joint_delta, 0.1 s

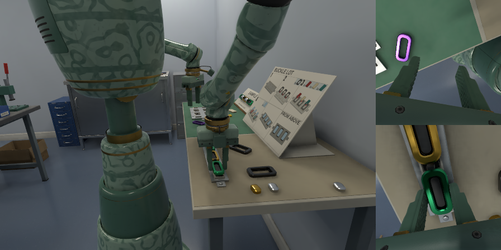R joints 8 64 -81 107 35 -54 35, 124 -335 829, 0 0 -100, 77 -64 0, 32. L joints 55 9 -96 81 82 -89 27, 351 -5 933, 0 0 -100, -98 -20 0, 52. Torso joints 539. Base. Camera -308 -702 1156, 62 71 -33, 74 -67 -5

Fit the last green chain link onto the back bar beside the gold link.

R499496499492497506497491 L500499500499500500500500 B500500500
